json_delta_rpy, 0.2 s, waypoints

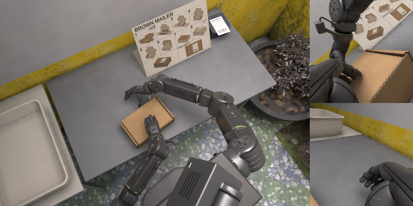R 583 -99 842, -18 50 -85, 94 35 0, 66, tips 13 0 105, 18 79 105, 4 79 106, -11 79 102, -23 78 90. L 406 -108 851, 21 -18 -96, -90 34 -26, 81, tips 12 10 103, 18 -89 104, 3 -92 105, -11 -90 102, -24 -88 86. Base. Camera 145 100 2050, 28 -22 -93, -62 -78 0

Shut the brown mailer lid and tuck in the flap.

{"right": {"position": {"x": 7.8, "y": -14.8, "z": 14.0}, "grip": 0.60, "thumb": {"thumb_x": 0.0, "thumb_y": 10.0, "thumb_z": 0.0}, "index": {"index_x": 0.0, "index_y": -12.0, "index_z": 0.0}, "middle": {"middle_x": 0.0, "middle_y": -11.0, "middle_z": 0.0}, "ring": {"ring_x": 0.0, "ring_y": -12.0, "ring_z": 0.0}, "little": {"little_x": 0.0, "little_y": -16.0, "little_z": 2.0}}, "left": {"position": {"x": -0.6, "y": 0.7, "z": 22.3}, "rotation": {"roll": 0.1, "pitch": 0.5, "yaw": 0.0}, "grip": 0.85, "thumb": {"thumb_x": 0.0, "thumb_y": -10.0, "thumb_z": 1.0}, "index": {"index_x": 0.0, "index_y": 12.0, "index_z": 1.0}, "middle": {"middle_x": 0.0, "middle_y": 14.0, "middle_z": 1.0}, "ring": {"ring_x": 0.0, "ring_y": 12.0, "ring_z": 0.0}, "little": {"little_x": 0.0, "little_y": 8.0, "little_z": 4.0}}, "base": {"forward": -0.1, "left": -0.1, "turn_left": 0.0}}
